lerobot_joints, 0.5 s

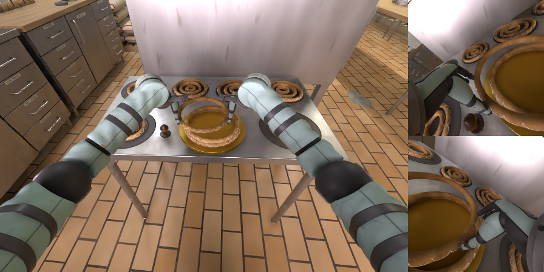R joints 74 24 -30 61 55 -80 69, 733 -97 85, 4 26 -96, 99 -13 1, 47, tips 9 0 105, 11 81 106, 5 37 53. L joints 73 24 -30 61 55 -80 69, 732 91 85, 4 -25 -97, -99 -12 -1, 48, tips 9 1 105, 11 -82 106, 5 -38 53. Torso joints 163. Base. Head 0 33. Camera 205 -8 517, 69 0 -72, 0 -100 -1
{"right_j1.pos": 73.7, "right_j2.pos": 23.5, "right_j3.pos": -29.6, "right_j4.pos": 60.6, "right_j5.pos": 54.5, "right_j6.pos": -80.1, "right_j7.pos": 69.1, "right_grip.pos": 58, "right_thumb_x.pos": 8.8, "right_thumb_y.pos": -0.4, "right_thumb_z.pos": 105.3, "right_index_x.pos": 11.4, "right_index_y.pos": 81.0, "right_index_z.pos": 106.1, "right_middle_x.pos": 5.3, "right_middle_y.pos": 37.4, "right_middle_z.pos": 53.2, "left_j1.pos": 73.4, "left_j2.pos": 24.0, "left_j3.pos": -29.6, "left_j4.pos": 60.8, "left_j5.pos": 55.0, "left_j6.pos": -79.9, "left_j7.pos": 68.6, "left_grip.pos": 60, "left_thumb_x.pos": 9.1, "left_thumb_y.pos": 1.1, "left_thumb_z.pos": 105.4, "left_index_x.pos": 11.4, "left_index_y.pos": -81.7, "left_index_z.pos": 105.8, "left_middle_x.pos": 5.4, "left_middle_y.pos": -38.0, "left_middle_z.pos": 52.6, "t1.pos": 163.2, "forward.pos": 0.0, "left.pos": 0.0, "turn_left.pos": 0.0, "pan.pos": 0.0, "tilt.pos": 32.9}

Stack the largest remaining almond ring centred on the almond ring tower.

{"right_j1.pos": 73.7, "right_j2.pos": 23.5, "right_j3.pos": -29.5, "right_j4.pos": 60.6, "right_j5.pos": 54.6, "right_j6.pos": -79.9, "right_j7.pos": 69.1, "right_grip.pos": 40, "right_thumb_x.pos": 12.9, "right_thumb_y.pos": 3.8, "right_thumb_z.pos": 106.3, "right_index_x.pos": 12.5, "right_index_y.pos": 76.8, "right_index_z.pos": 107.4, "right_middle_x.pos": 5.4, "right_middle_y.pos": 37.5, "right_middle_z.pos": 53.2, "left_j1.pos": 73.6, "left_j2.pos": 23.8, "left_j3.pos": -29.7, "left_j4.pos": 60.7, "left_j5.pos": 54.8, "left_j6.pos": -79.8, "left_j7.pos": 68.8, "left_grip.pos": 41, "left_thumb_x.pos": 13.0, "left_thumb_y.pos": -3.8, "left_thumb_z.pos": 106.5, "left_index_x.pos": 12.8, "left_index_y.pos": -76.0, "left_index_z.pos": 107.2, "left_middle_x.pos": 5.4, "left_middle_y.pos": -38.0, "left_middle_z.pos": 52.5, "t1.pos": 163.2, "forward.pos": -5.0, "left.pos": -18.1, "turn_left.pos": -1.9, "pan.pos": 0.0, "tilt.pos": 32.9}
